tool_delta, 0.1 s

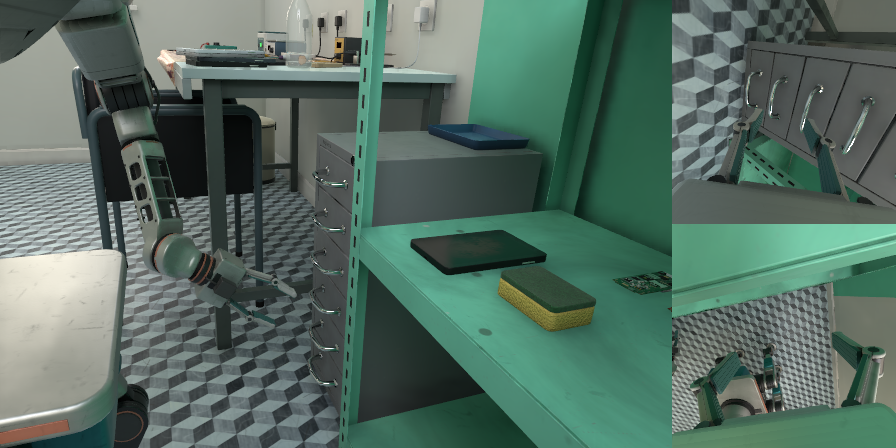R 160 -35 179, 0 100 0, 34 0 -94, 144. L -105 547 930, 77 58 28, 54 -82 19, 70. Camera 814, 1 35 94, 100 -4 0

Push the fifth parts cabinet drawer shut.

R500500500 L500500495500500500500
